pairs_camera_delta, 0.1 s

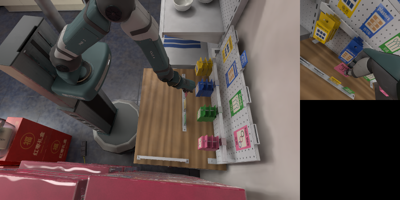R 204 -51 874, 11 37 92, 99 5 -13, 0, tips 15 41 125, 17 54 126, 7 44 65. Base. Camera 981, -7 -41 -91

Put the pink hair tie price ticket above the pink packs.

position x=-5 y=+13 z=-68 rotation rx=-2.4 ry=+0.8 rz=+0.9 grip=+1 thumb thumb_x=+0 thumb_y=+8 thumb_z=-2 index index_x=+1 index_y=-9 index_z=-3 middle middle_x=+0 middle_y=+0 middle_z=+0 | base forward=+0 left=+0 turn_left=+0.0
